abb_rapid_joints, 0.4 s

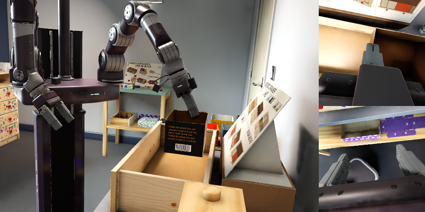R joints 11 -3 55 135 126 44 -8, 297 -109 191, 42 49 -77, 75 -66 0, 94. L joints -2 42 5 81 -35 37 71, 618 246 271, 34 33 -88, 69 -73 0, 1. Torso joints 763. Base. Camera 1354 -415 498, -80 56 -21, 56 83 6
T_ROB_R: MoveAbsJ [11.4,-2.7,54.5,134.5,125.7,43.6,-8.1], vmax, fine, tool0;
T_ROB_R: g_MoveTo 94.0;
T_ROB_L: MoveAbsJ [-1.9,42.0,4.5,81.5,-34.7,36.5,70.7], vmax, fine, tool0;
T_ROB_L: g_MoveTo 1.2;
Set_torso [762.6];
Set_base [0.0,0.0,0.0];

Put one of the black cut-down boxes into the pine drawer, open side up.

T_ROB_R: MoveAbsJ [11.5,-2.8,54.6,134.6,125.6,43.6,-8.1], vmax, fine, tool0;
T_ROB_L: MoveAbsJ [-5.7,53.9,0.5,66.5,-30.4,43.3,67.7], vmax, fine, tool0;
T_ROB_L: g_MoveTo 0.3;
